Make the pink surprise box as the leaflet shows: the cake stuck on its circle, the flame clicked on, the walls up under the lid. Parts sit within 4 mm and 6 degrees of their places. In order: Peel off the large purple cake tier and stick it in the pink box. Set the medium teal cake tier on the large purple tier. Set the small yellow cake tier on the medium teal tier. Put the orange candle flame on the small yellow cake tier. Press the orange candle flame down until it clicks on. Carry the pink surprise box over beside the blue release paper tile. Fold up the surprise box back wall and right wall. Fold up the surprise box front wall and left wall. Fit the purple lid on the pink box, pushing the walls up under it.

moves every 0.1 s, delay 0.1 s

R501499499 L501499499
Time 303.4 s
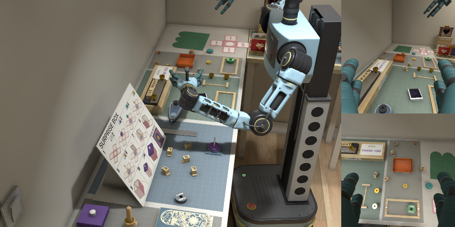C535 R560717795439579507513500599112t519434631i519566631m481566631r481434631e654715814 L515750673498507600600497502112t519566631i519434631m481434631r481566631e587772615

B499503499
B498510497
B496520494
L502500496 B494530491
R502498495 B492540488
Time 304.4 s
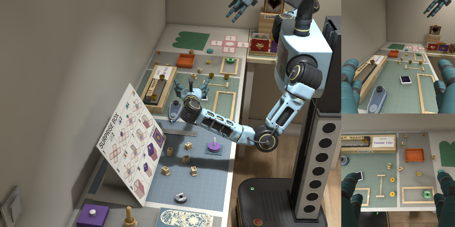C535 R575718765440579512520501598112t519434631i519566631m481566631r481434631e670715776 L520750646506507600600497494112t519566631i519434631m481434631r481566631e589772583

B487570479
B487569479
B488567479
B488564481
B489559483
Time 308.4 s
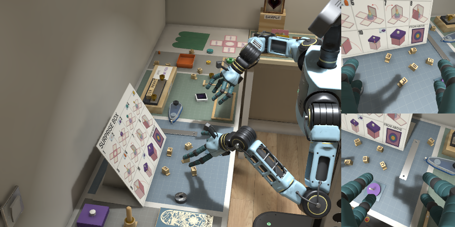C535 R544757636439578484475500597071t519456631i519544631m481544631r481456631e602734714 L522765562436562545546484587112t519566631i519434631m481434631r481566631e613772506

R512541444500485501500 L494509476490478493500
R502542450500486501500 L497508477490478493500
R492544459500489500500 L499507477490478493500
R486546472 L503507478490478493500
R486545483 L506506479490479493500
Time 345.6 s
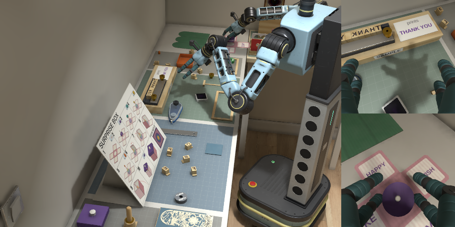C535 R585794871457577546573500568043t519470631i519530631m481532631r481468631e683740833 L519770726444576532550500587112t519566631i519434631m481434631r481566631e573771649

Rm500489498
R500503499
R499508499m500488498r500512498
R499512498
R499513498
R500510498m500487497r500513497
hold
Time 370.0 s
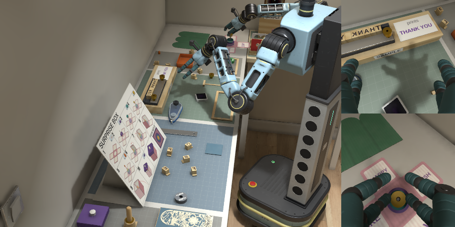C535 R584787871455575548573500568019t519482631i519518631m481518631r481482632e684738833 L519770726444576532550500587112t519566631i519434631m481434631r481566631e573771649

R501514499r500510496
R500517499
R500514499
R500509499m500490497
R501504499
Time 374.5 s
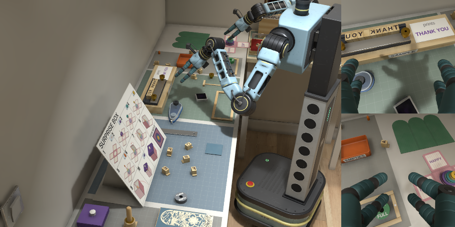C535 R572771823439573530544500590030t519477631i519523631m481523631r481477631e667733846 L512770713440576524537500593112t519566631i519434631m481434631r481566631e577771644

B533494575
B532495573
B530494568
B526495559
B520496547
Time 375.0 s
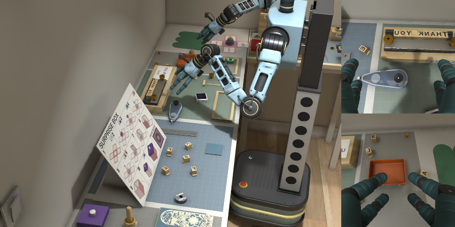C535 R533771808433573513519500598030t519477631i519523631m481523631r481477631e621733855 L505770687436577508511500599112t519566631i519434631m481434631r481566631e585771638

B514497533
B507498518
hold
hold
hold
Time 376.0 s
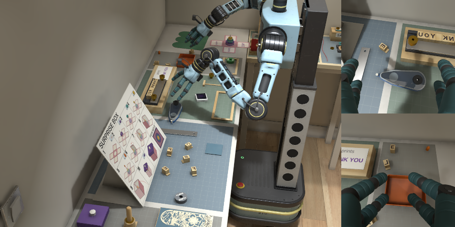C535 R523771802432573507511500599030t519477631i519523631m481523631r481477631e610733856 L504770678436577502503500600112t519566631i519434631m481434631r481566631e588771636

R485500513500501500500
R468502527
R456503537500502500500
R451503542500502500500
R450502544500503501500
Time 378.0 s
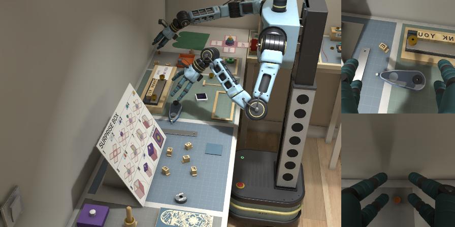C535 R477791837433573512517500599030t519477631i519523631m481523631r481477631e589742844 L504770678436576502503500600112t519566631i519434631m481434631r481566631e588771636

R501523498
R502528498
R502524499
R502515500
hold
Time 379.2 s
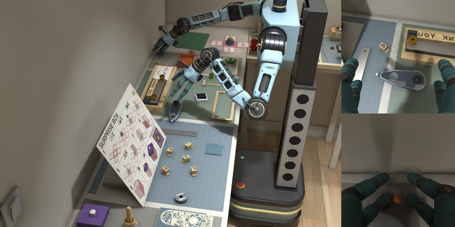C535 R477801837433573512517500599021t519482631i519519631m481519631r481481631e589745842 L504770678436576502503500600112t519566631i519434631m481434631r481566631e588771636

Rt500506500i500495500m500495500r500505500
Rt500506500i500495500m500495500r500505500
Rt500506500i500494500m500495500r500505500
Rt500506500i500495500m500495500r500505500
Rt500506500i500494500m500499500r500501500
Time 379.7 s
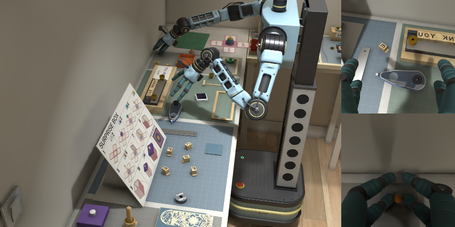C535 R477801837433573512517500599005t519490631i519512631m481514632r481486631e589745842 L504770678436576502503500600112t519566631i519434631m481434631r481566631e588771636

Ri500494500r500500499
Ri500494500r500500499
Rt500505498i500494497m500490497r500509497
Rt500506497i500493496m500489496r500511497
Rt500503498i500497497m500493498r500507498
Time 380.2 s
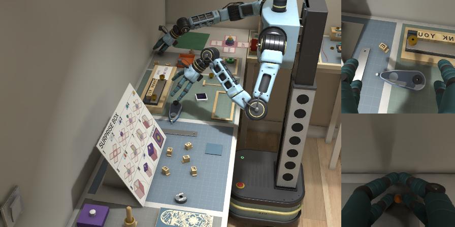C535 R477801837433573512517500599000t519495632i519507632m481512632r481487631e589745842 L504770678436576502503500600112t519566631i519434631m481434631r481566631e588771636

hold
Ri500496498
R501497499
R501487499
R501474500
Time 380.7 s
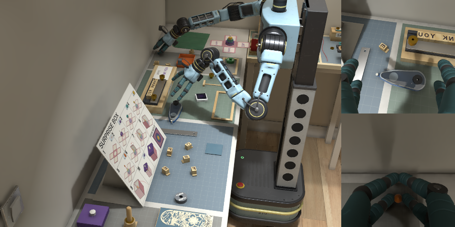C535 R477801837433573512517500599000t519495631i519508631m481513632r481487631e589745842 L504770678436576502503500600112t519566631i519434631m481434631r481566631e588771636

R501459500
R502450500
R505445496
R511445491
R524455481500499500500
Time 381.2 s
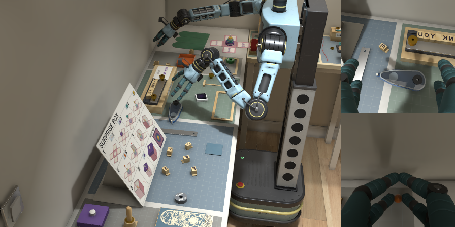C535 R478783837433573512517500599000t519495631i519508631m481513632r481487631e591739846 L504770678436576502503500600112t519566631i519434631m481434631r481566631e588771636

R536466472500498500500
R546479465
R552489460500498500500i500497499
R554495458500497499500
R555497457i500497498m500493497e525492512
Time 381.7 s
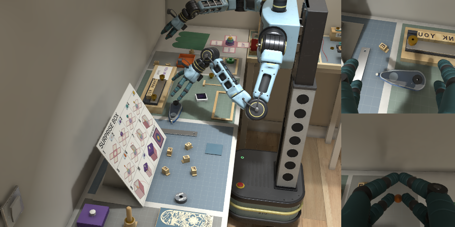C535 R494772825432572511515500599000t519495631i519508631m481513632r481487631e601735853 L504770678436577502503500600112t519566631i519434631m481434631r481566631e588771636

R555498457499497499500
R555498457
R555498457499497499500
R552498460r500507498
R538499470
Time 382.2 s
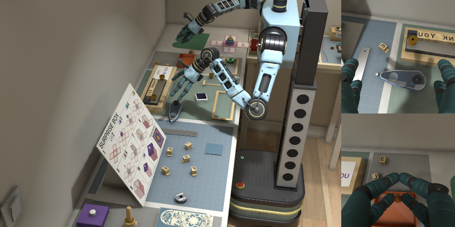C535 R516771807432573508512500599000t519495631i519508630m481512631r481487631e609733856 L504770678436577502503500600112t519566631i519434631m481434631r481566631e588771636

hold
hold
Ri500496499
hold
hold
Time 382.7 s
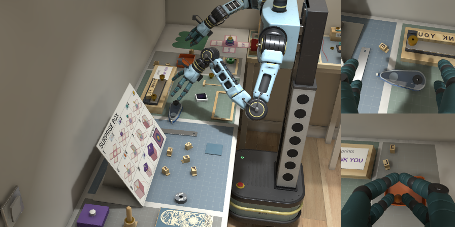C535 R523771802432573507511500599000t519495631i519508631m481512631r481487632e610733856 L504770678436577502503500600112t519566631i519434631m481434631r481566631e588771636

B498500496
B494502486
B487504471
B480506456
B475508443
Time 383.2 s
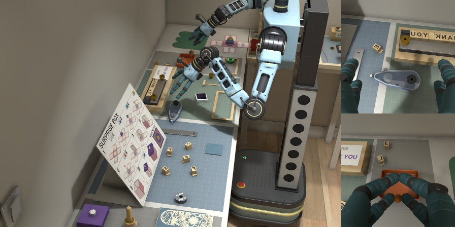C535 R536771809434573514520500598000t519495631i519508631m481512631r481487632e624733855 L505770688436577508513500599112t519566631i519434631m481434631r481566631e585771638

B471510433
B468510427
B467510425
B468511427
B471510432
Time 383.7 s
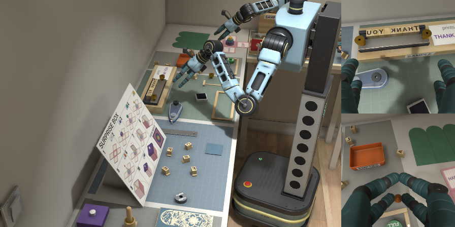C535 R571771822438573529543500590000t519495631i519508631m481512631r481487632e671733844 L513769711440576523536500593112t519566631i519434631m481434631r481566631e578771644

B475508441
B480506453
B485505467
B492503482
hold
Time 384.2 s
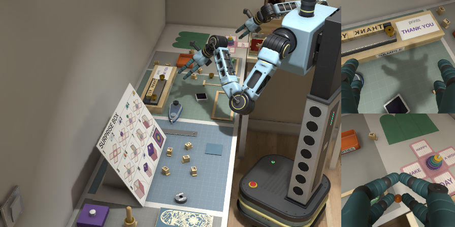C535 R595771825444573538556500583000t519495631i519508631m481512631r481487632e696733832 L520769725444576532550500587112t519566631i519434631m481434631r481566631e574771649

hold
Rt500501499
hold
hold
Rt500502499
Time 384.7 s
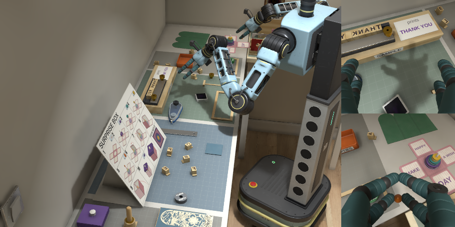C535 R594771825444573538556500583000t519494631i519508631m481512631r481487632e696733832 L520770725444576532550500587112t519566631i519434631m481434631r481566631e574771649

hold
hold
R498501521500503500500
R496502541500507500500
R494503559500510500500
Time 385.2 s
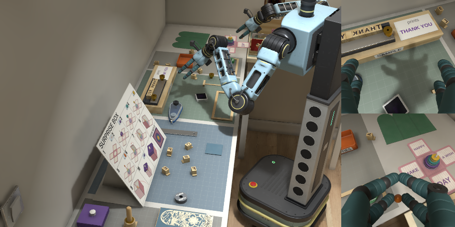C535 R593771830445573540558500581000t519495630i519508631m481512631r481487632e697733832 L520770725444576532550500587112t519566631i519434631m481434631r481566631e574771649

R493504565500511500500
R492503566501511500500
R493504565501511501500
R493509560501510501500
R493516553501509501500
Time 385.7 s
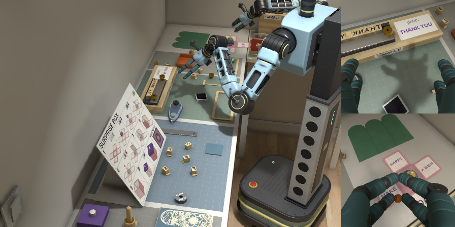C535 R590773857451574547570500572000t519495630i519508631m481512631r481487632e693734833 L520770725444576532550500587112t519566631i519434631m481434631r481566631e574771649

R492526538
R492531524
R495525511
R498514504
hold
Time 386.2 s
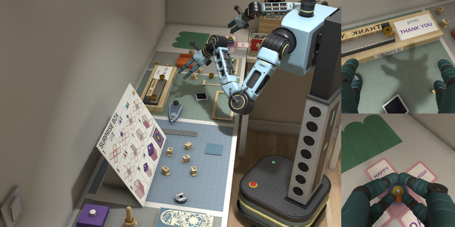C535 R587783868454573550573500568000t519495630i519508631m481512631r481487632e689738832 L520770725444577532550500587112t519566631i519434631m481434631r481566631e574771648

R500501499500500500500
hold
hold
hold
hold
R497500505
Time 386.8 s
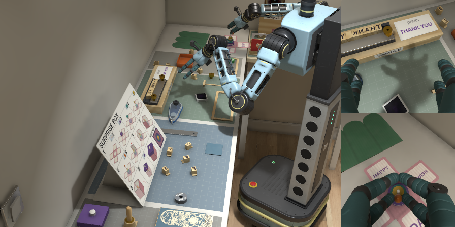C535 R587784868454573550573500568000t519495630i519508631m481512631r481487632e689738832 L520770725444576532550500587112t519566631i519434631m481434631r481566631e574771649

R493501509
R492503509
R495505505
R499507501
R501507500
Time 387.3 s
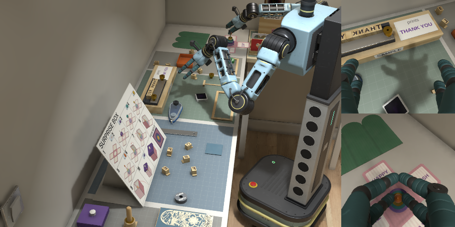C535 R585786870454573550573500568000t519495630i519508631m481512631r481487632e686739832 L520770725444577532550500587112t519566631i519434631m481434631r481566631e574771649

R501505499
hold
hold
hold
Rt500503499
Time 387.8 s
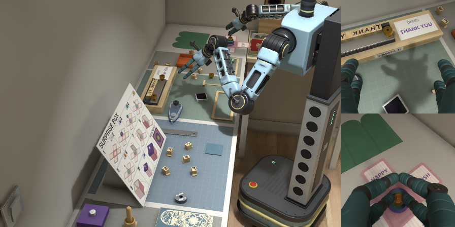C535 R585787870454573550573500568000t519495630i519508631m481512631r481487632e686739832 L520770725444576532550500587112t519566631i519434631m481434631r481566631e574771648

hold
Rt500501500i500498499m500495498r500506498
Rt500494501i500504500m500500499r500500499
Rt500486500i500511500m500506499r500494499
Rt500485500i500513500m500508499r500492499
Rm500508500r500492500
Rm500505500r500496500
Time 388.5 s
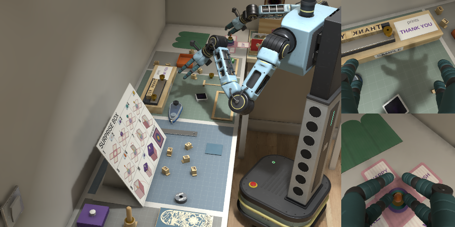C535 R585787870454573550573500568020t519482631i519517631m481518631r481482631e686739832 L520770725444576532550500587112t519566631i519434631m481434631r481566631e574771648

hold
hold
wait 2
R502490501501502501500
R504481502502504501500
R510481506505508503500
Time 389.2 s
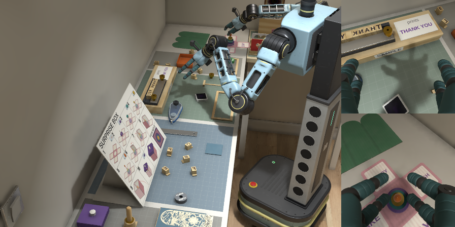C535 R585784871454573551574500567026t519479631i519521631m481521631r481479631e686739832 L520770725444577532550500587112t519566631i519434631m481434631r481566631e574771649

R515488508506511505500
R514497507506510505500
R509503504
R504506501
R501507500
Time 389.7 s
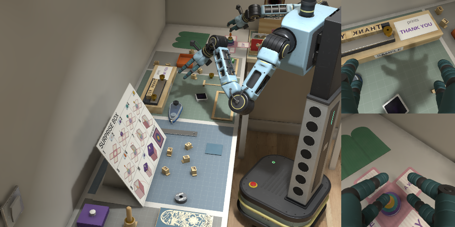C535 R589783873456567560581500559026t519479631i519521631m481521631r481479631e689739832 L520770725444576532550500587112t519566631i519434631m481434631r481566631e574771649

R501508499
R501510499
R501512500
R501513500r500497501
R501510500
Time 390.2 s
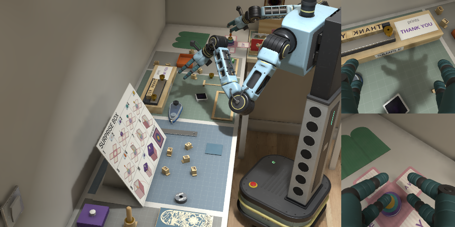C535 R589783873456566561581501558026t519479631i519521631m481521631r481482629e689740832 L520770724444576532550500587112t519566631i519434631m481434631r481566631e574771649

R502506500r500496502
R501499500r500495503
R500492499r500494503
R493491494r500494503
R486493489
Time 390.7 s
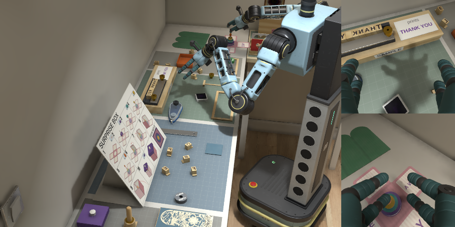C535 R589782873457567560581500558026t519479631i519521631m481521631r481478632e688739832 L520770725444577532550500587112t519566631i519434631m481434631r481566631e574771649

R486495489r500499500
R492498492r500502499
hold
Rr500502499
hold
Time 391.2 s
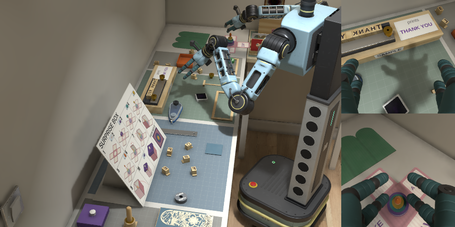C535 R585781870457567560581500558026t519479631i519521631m481521631r481478631e685740832 L520770725444576532550500587112t519566631i519434631m481434631r481566631e574771649

hold
R500505499
R500511499
R501515499
R501514499
R501513499
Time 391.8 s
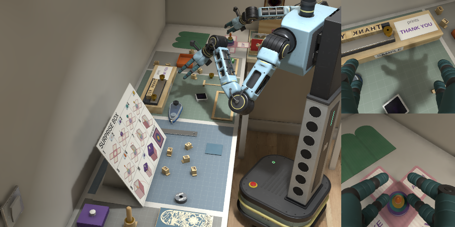C535 R585785870457567560581500558026t519479631i519521631m481521631r481479631e685742831 L520770725444577532550500587112t519566631i519434631m481434631r481566631e574771649

R501512499
R501508499
hold
hold
hold
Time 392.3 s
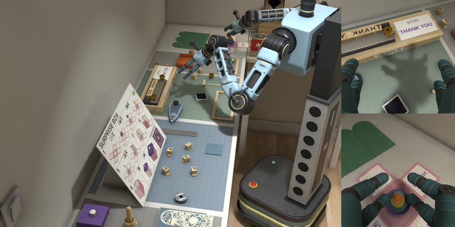C535 R585789870457567560581500558026t519479631i519521631m481521631r481479631e685743831 L520770725444576532550500587112t519566631i519434631m481434631r481566631e574771649

hold
Rt500505500i500496500m500496500r500505500
hold
Rm500496500
Rt500505500i500496500m500496500r500505500
Rt500505500i500496500m500496500r500505500
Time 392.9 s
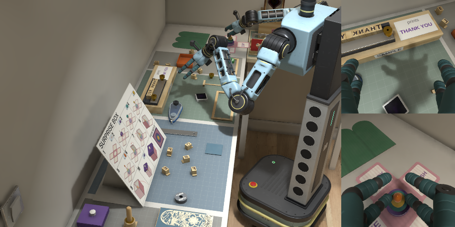C535 R585789870457567560581500558017t519484631i519517631m481517631r481484631e685743831 L520770725444576532550500587112t519566631i519434631m481434631r481566631e574771649

Rt500505500m500496500
Rt500505500i500496500m500496500r500505500
Rt500505500i500496500m500496500r500505500
Rt500505500m500501500r500501500
Rt500505500i500496501m500501500r500499500
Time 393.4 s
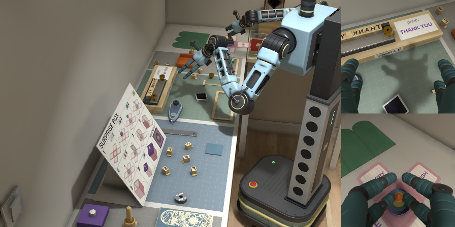C535 R585789870457567560581500558004t519492631i519512631m481514631r481488632e685743831 L520770725444576532550500587112t519566631i519434631m481434631r481566631e574771649

Rt500504500i500496501
Ri500496500
Ri500495500
Rt500503499i500495498m500495499r500506498
Rt500508496i500487494m500487495r500514494
Rt500504498i500495497m500494498r500507498
hold
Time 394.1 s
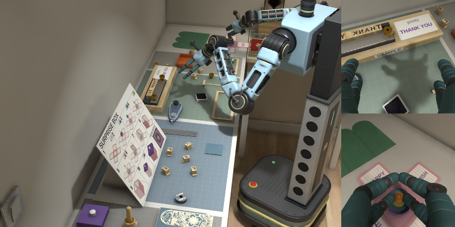C535 R585789870457567560581500558000t519496631i519507631m481513631r481489631e685743831 L520770725444576532550500587112t519566631i519434631m481434631r481566631e574771649

hold
R500496499
R500493499
R500490499t500502499
R501489499i500496498
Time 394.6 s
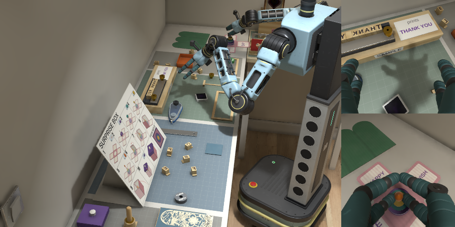C535 R585788870457567560581500558000t519496631i519508631m481513631r481489631e685742831 L520770725444576532550500587112t519566631i519434631m481434631r481566631e574771649

hold
R501495500
hold
hold
hold
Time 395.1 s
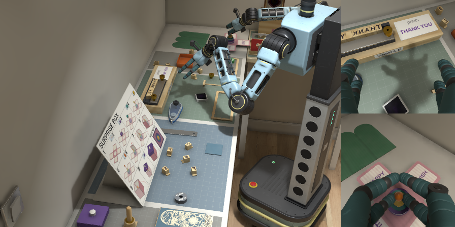C535 R585785870457567560581500558000t519496631i519508631m481513631r481489631e685742831 L520770725444576532550500587112t519566631i519434631m481434631r481566631e574771649

hold
hold
R496487500e495493503 L498485502501503500500t500495500i500505500m500505500r500495500
R491474501t500502499e490491504 L496472506501507500500
R487464502 L497470508502513501500t500495500i500505500m500505500r500495500
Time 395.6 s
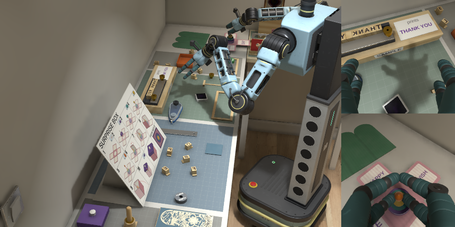C535 R584784870457567560581500558000t519496631i519508631m481513631r481489631e684740832 L520768725445576533551499586111t519563631i519436631m481436631r481564631e572770650

R486461502 L501478509503519501500t500495500i500505500m500505500r500495500
R485460500500499500500 L507488508504522501500t500495500i500505500m500505500r500495500
R485460496500497500500 L511494506505524501500t500497501i500504501m500504501r500496501
R486465487500491500500 L514496506505524501500t500488502i500519503m500519503r500481503
R487472476500485500500 L515498506505524501500t500496500i500506501m500506501r500494501
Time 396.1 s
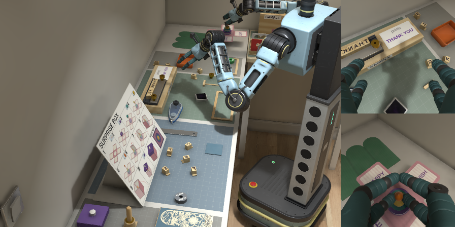C535 R578768871456567560580500560000t519496631i519508631m481513631r481489631e679736833 L521760729455574550572497569097t519557632i519443632m481443632r481557632e571769648

R489483468500480500500 L514498507505524501500t500489500i500517501m500517501r500483501
R491491463500477500500 L512498508505524501500t500506499i500492498m500492498r500508498
R493496461500475500500i500497498 L509498509504524501500t500506499i500491498m500491498r500509498
R493498460500474500500 L508499509504524501500
R493499460500474501500t500501499 L508498509504524501500
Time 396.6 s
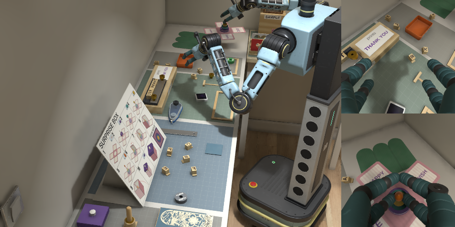C535 R574763857441567545560499580000t519496631i519509630m481513631r481489631e683734834 L526760733475570567591495540091t519554632i519448632m481448632r481552632e573769647

R493499460499475501500 L508499509505524500500
R493499460499475500500 L508498510505524500500
R494499460499475500500t500502499 L508498510505524501500
R493499460500474500500 L508498510504524501500
R493499460500474500500 L508498510504524501500
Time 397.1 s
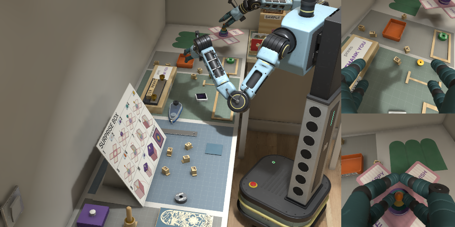C535 R570762839428567519525500597000t519495630i519509630m481513631r481489631e685734834 L530759738501565576600494504095t519556631i519444631m481444631r481556631e570768649

R493498460500474500500 L508499510504524501500
R493498460499475500500 L508499510504524501500
R492498460499475501500i500496499 L508499510504524501500
R492499460499475500500 L508498510504524501500
R492499460500474500500 L508498511505524501500
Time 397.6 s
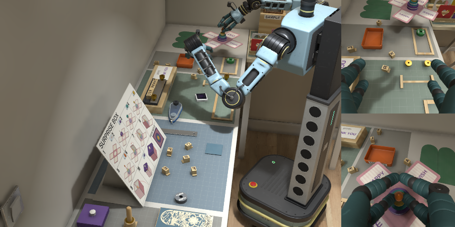C535 R567762824426567495493500600000t519495630i519508630m481513631r481489631e683734834 L533759742524562575596496473095t519556631i519444631m481444631r481556631e564766655

R492499460500474500500 L508498511505523500500
R493499461500475500500 L508498511504523500500
R493499460499475500500 L508498510504522501500
R492498460499475500500 L507498507503516501500
R492498460499475501500
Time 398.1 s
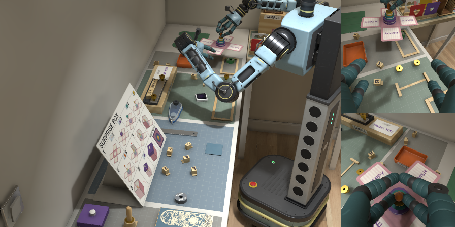C535 R564762807433567469459500591000t519495630i519508630m481513631r481489631e675737833 L537758747547558567582499443095t519556631i519444631m481444631r481556631e558764663

R492498460500475501500
R492498460500475500500 L501500499500501500500
R492498459500475500500
R492499462500476500500
R495499472500482500500
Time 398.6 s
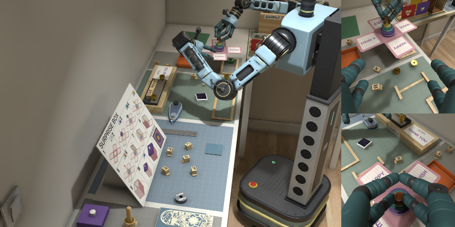C535 R560761790448567448429500571000t519495630i519508630m481513631r481489631e663739830 L537758747550557565579500439095t519556631i519444631m481444631r481556631e558763664

L501499500
hold
hold
hold
hold
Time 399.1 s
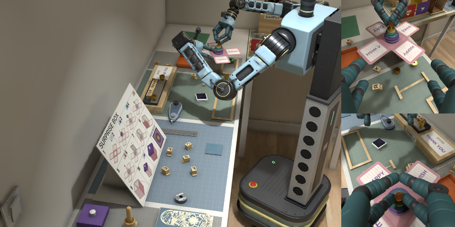C535 R560761785454567442421500562000t519495630i519508630m481513631r481489631e659739829 L537758747550557565579500439095t519556631i519444631m481444631r481556631e558763664

hold
hold
R501500500
hold
hold
hold
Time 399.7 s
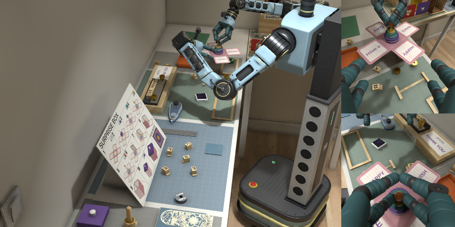C535 R559761785454567442421500562000t519495630i519508630m481513631r481489631e659739829 L537758747550557565579500439095t519556631i519444631m481444631r481556631e558763664

B499502502
B495508507
B489516515
B482525523
B476533530
B471541536
